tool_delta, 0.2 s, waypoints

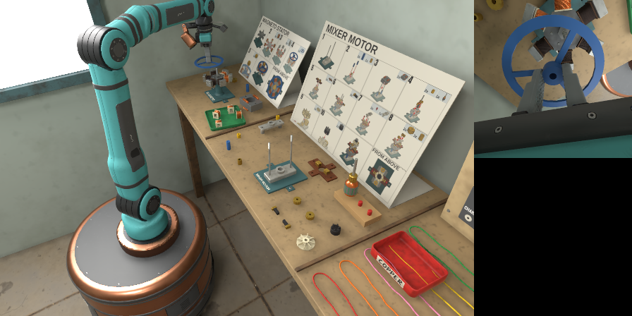R -170 626 1506, 0 100 0, 3 0 -100, 25. Camera 802, -4 63 78, 100 7 0

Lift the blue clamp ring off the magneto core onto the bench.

R419435561501500500475
